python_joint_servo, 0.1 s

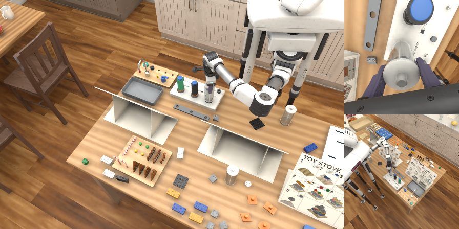R joints 18 103 84 126 76 88 -64, 290 -377 996, 0 1 -100, -98 -17 0, 55. Torso joints 662. Base. Camera 1329 -351 2249, -55 -14 -82, -14 99 -8
arm.servo_j([0.313, 1.798, 1.461, 2.199, 1.318, 1.532, -1.122])
arm.gripper.move(0.055)
torso.move(0.662)
base.move(0.000, 0.000, 0.000)

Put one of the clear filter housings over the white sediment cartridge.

arm.servo_j([0.315, 1.788, 1.481, 2.205, 1.339, 1.520, -1.126])
arm.gripper.move(0.045)
